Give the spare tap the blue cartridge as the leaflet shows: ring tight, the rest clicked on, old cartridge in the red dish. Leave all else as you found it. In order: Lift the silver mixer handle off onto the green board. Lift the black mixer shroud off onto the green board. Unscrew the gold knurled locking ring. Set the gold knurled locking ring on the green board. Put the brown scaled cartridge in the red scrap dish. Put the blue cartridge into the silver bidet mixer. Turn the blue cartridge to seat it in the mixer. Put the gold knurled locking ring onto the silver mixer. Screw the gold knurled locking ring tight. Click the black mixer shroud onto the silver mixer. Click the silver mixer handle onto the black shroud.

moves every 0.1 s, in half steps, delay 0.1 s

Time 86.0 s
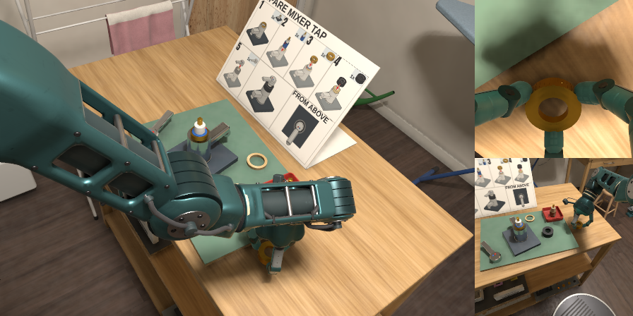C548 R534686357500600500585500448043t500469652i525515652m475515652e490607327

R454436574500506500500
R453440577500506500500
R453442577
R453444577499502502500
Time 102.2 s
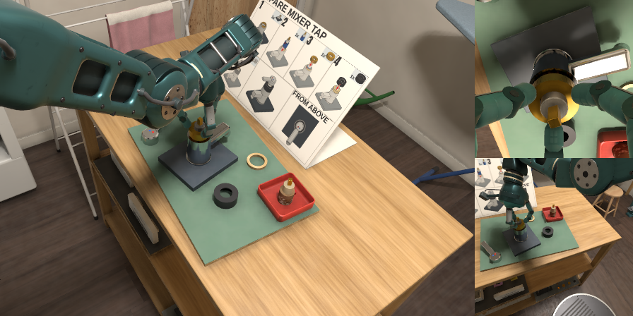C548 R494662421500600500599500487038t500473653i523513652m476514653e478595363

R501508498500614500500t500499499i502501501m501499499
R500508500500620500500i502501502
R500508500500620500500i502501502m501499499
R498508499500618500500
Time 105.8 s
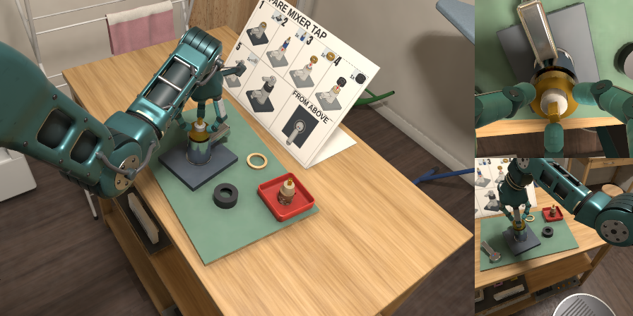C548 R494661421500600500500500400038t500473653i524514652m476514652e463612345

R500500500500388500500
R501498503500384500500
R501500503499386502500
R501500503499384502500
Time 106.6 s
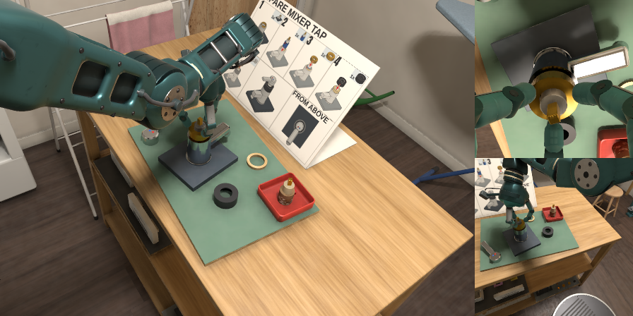C548 R494662420500600500600500497038t500473653i524514652m476514652e478595363

R500512500500564500500
R501508498500598500500t500500499
R501508498500614500500m501499501
R500508500500618500500i500500501m501499502
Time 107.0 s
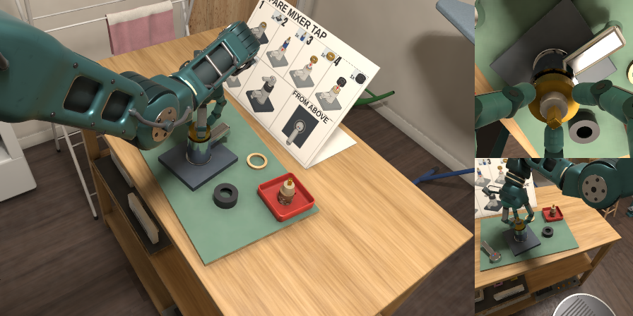C548 R494663420500600500587500451039t500472652i524514652m476514652e475600358

R500508500500620500500
R498508499500618500500t500501500
R498508499501618498500t500502501m501499501
R499506502503608499500
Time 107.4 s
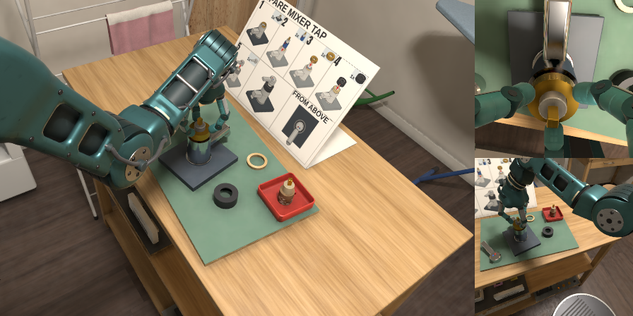C548 R494663420499600499522499402038t500472652i524514653m477513653e467610348

R499498502503554499500
R499492502503494499500t500501499i499499498m499501498
R502492501501438498500m498501497
R502494501500404500500t500499499i500500499m498501498
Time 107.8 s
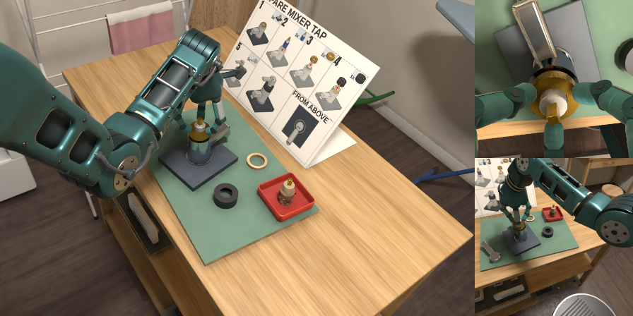C548 R494662420500600500498500400036t500474652i523513652m477513653e463612345

R500498500502388501500t500499500m499500500
R502498501502386501500m500500501
R501500503500384500500i500500501
R501500503500384500500
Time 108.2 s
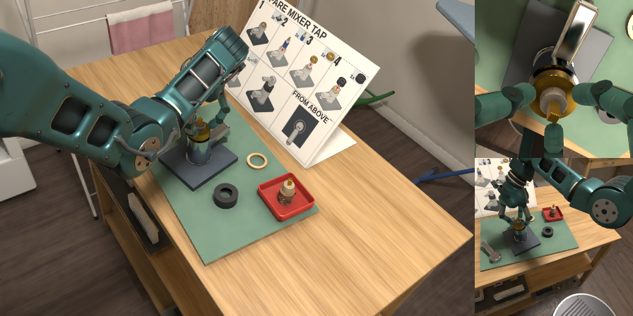C548 R494661420501600500570499429038t500473652i524514652m476514652e470607350

R501500503499386502500
R502500501499396502500
R500506500499446502500
R498514499500508500500
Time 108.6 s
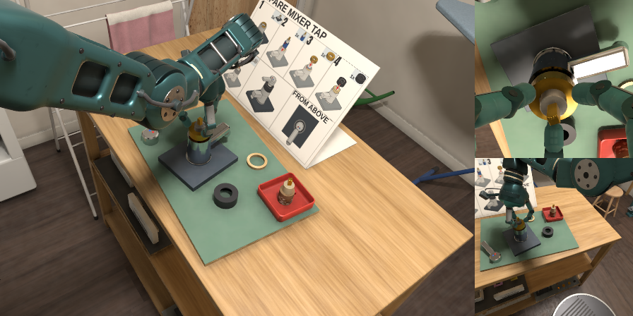C548 R495662420500600500600500497038t500473652i524514653m476514652e477595363

R498512499500564500500
R499508497500598500500
R499508497500614500500i502501500m501499501
R499508497500620500500t500500501
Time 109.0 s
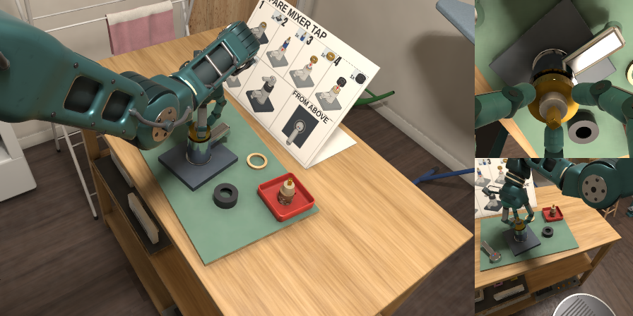C548 R494663421501600500587500451038t500473652i523514652m476514652e475600358

R498508499500620500500t500501501i502501501m502499502
R498508499502618501500
R498508499502618501500i500500501m501500502
R499508502503608499500
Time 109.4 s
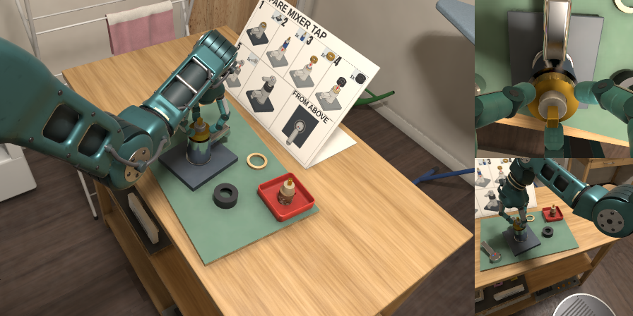C548 R494663420500600500522500403039t500472653i526515653m477513653e467610348

R499500504501556498500
R499492502501494498500
R501492503500438500500t500500498i499499499m498501497
R502496501500404500500t500500499m498501497
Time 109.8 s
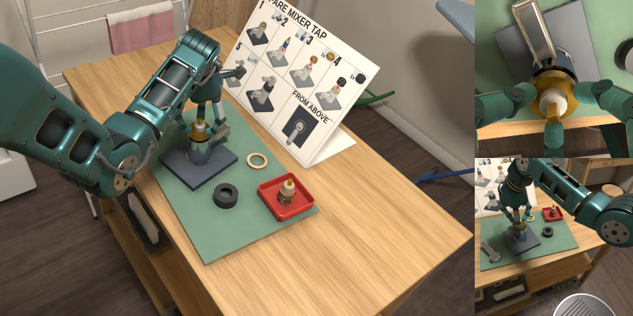C548 R494662420500600499498499400038t500473653i525514653m477513654e463612345

R502498501502388501500m499501498
R502498501502384501500
R502498501502384501500m500500501
R501500503500384500500
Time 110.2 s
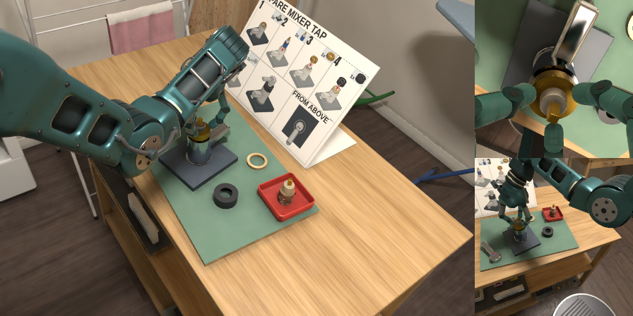C548 R494662420500600500570499429038t500473652i524514652m476514652e470607351

R501500503500386500500
R499500502499396502500
R498508499499446502500
R500514500499508502500
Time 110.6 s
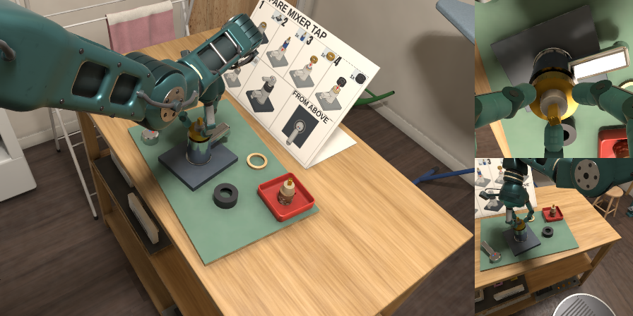C548 R494662421500600500600500497038t500473652i524514652m476514653e477595363

R501514498500564500500
R501510498500598500500t500499500
R498510499500616500500t500499501
R498510499500618500500i500500501m499500502
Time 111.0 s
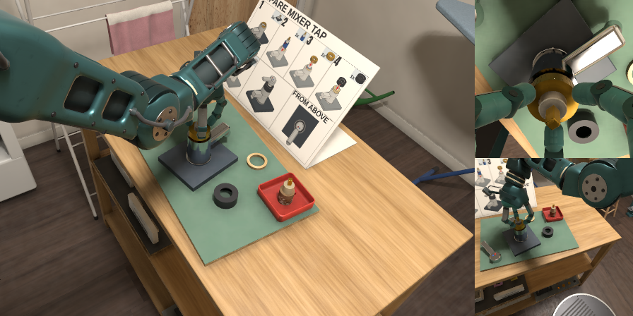C548 R495663420500600500587500451038t500472652i524514652m477513652e475600358

R498508499500618500500t500500501
R498508499500618500500t500501501m499501502
R498510499503618499500t500501500m498501502
R497508501503608499500
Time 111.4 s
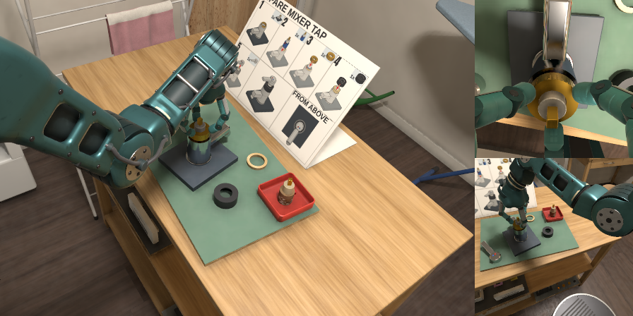C548 R495663420499600499523499403038t500473653i524514653m477513653e467610348

R497500501503556499500
R499492502501502498500
R501492503501484498500t500500499i499499499m500500498
R501494503
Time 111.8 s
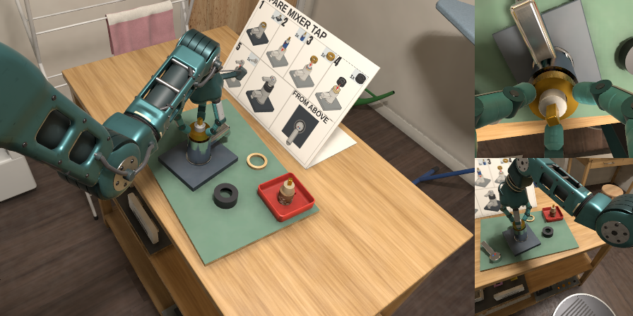C548 R494662420500600500493500400039t500473653i524514653m475514654e463612345

Ri500500499
hold
R500498500500492500500
R500500500500454500500
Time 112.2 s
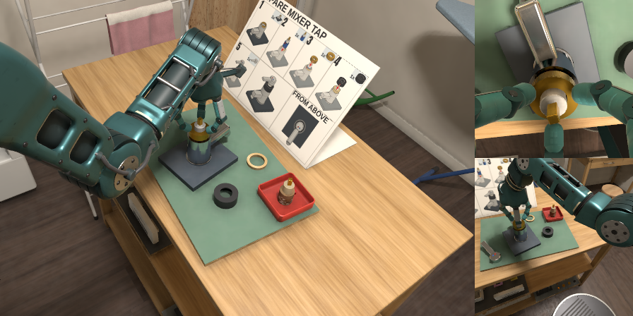C548 R494661420500600500495500400038t500473652i524514652m476514652e463612345

R500502500500412500500
R502502501500390500500
R502498501499386502500
R502498501499384502500
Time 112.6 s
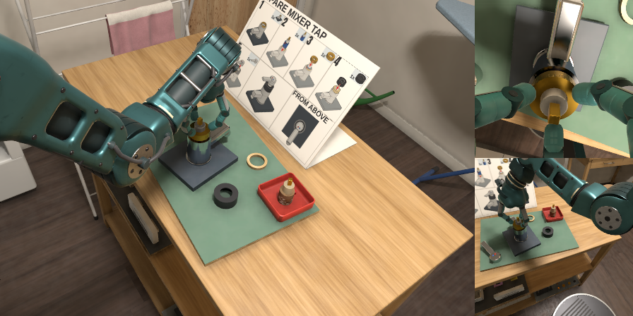C548 R494662420501600500554499416038t500473652i524514652m476514652e468609348

R499498502499384502500
R499500502499384502500
R499500502499396502500
R500508500501448503500
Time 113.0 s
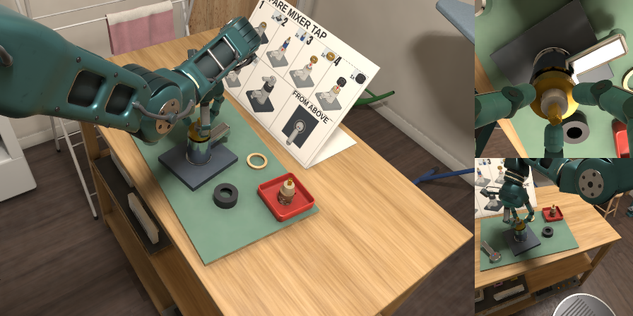C548 R494662420500600500599500483038t500473652i524514652m476514652e476598360

R500514500500508500500
R501514498500564500500
R499508497500598500500t500500501i500500501m501500501
R499508497500614500500m501499502
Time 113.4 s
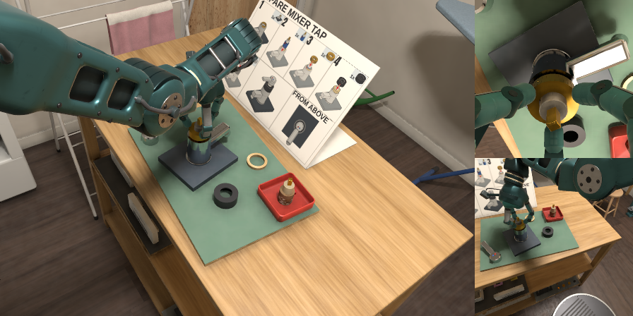C548 R494663421500600500595500469038t500472652i524514652m476514651e477597361

R498508499500618500500t500501501m501499503
R498508499500618500500i499499501
R498508499500618500500i498499500
R498510499501618498500i497498500m501500500
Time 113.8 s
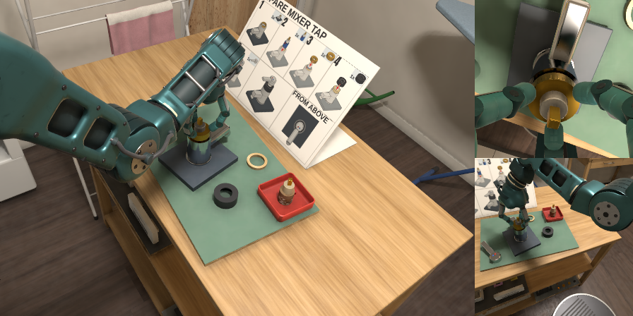C548 R494663420500600499542499409038t500473653i524514653m477513654e469608350

R500508500503608499500
R500500500503556499500
R500492500503494499500
R500492500500438500500t500500499i500500498m499500498
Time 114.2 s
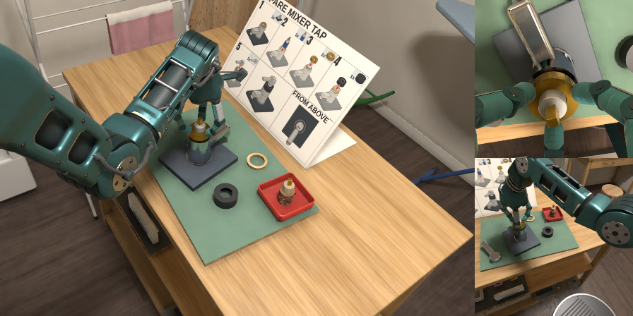C548 R494662420500600500489500401037t500473653i523513653m477513654e463612345

R502494501500404500500t500500499
R501498503500388500500i502501499m499501499
R501498503502386501500
R501498503502386501500
